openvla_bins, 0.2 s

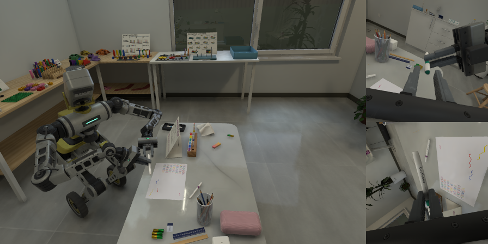R -181 208 1088, 80 36 48, -57 71 42, 10. L -187 179 1139, 18 60 -78, -98 4 -20, 28. Base. Camera 919, -4 -87 -49

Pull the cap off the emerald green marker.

129 136 133 128 128 128 0 131 142 125 128 128 128 66 128 128 128
